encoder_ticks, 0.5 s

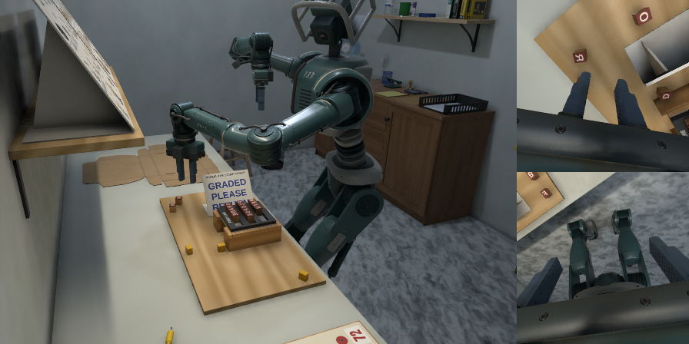R joints 105 24 -74 125 -66 99 -75, 272 -50 290, 0 0 -100, 0 -100 0, 110. L joints 72 38 -70 87 76 -98 106, 516 208 114, -1 0 -100, -87 49 1, 32. Torso joints 383. Base. Camera 386 1398 628, -7 -92 -39, -100 7 1
3247,2325,1203,3469,1302,3179,1189,110,2868,2484,1252,3041,2908,932,3256,32,383,0,0,2048

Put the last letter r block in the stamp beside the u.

3246,2326,1202,3470,1301,3178,1189,110,2834,2389,1225,2898,2851,1005,3449,32,384,0,0,2048
